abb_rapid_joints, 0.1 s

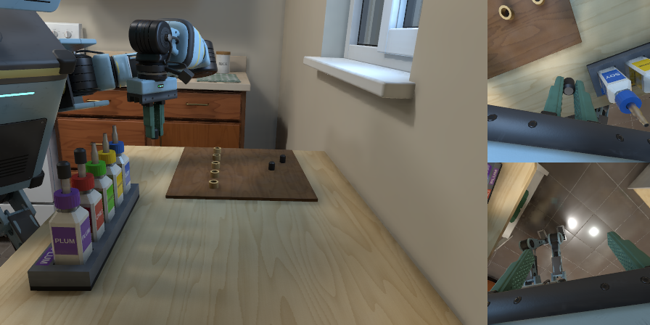R joints 154 62 -79 124 -56 111 -110, 358 -279 1041, 0 0 -100, 0 -100 0, 110. L joints 138 60 -82 130 108 -100 -103, 387 250 930, 0 0 -100, 9 -100 0, 17. Torso joints 293. Base. Camera 1062 -317 1153, -56 76 -32, 80 60 4
T_ROB_R: MoveAbsJ [153.8,62.3,-79.0,123.9,-55.9,111.5,-110.3], vmax, fine, tool0;
T_ROB_R: g_MoveTo 110.0;
T_ROB_L: MoveAbsJ [137.5,60.4,-82.4,130.4,107.6,-100.2,-103.0], vmax, fine, tool0;
T_ROB_L: g_MoveTo 16.7;
Set_torso [292.7];
Set_base [0.0,0.0,0.0];

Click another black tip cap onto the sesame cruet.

T_ROB_R: MoveAbsJ [153.7,62.3,-79.0,124.0,-56.0,111.4,-110.4], vmax, fine, tool0;
T_ROB_L: MoveAbsJ [140.9,49.3,-82.1,124.7,110.8,-100.2,-96.9], vmax, fine, tool0;
T_ROB_L: g_MoveTo 6.6;
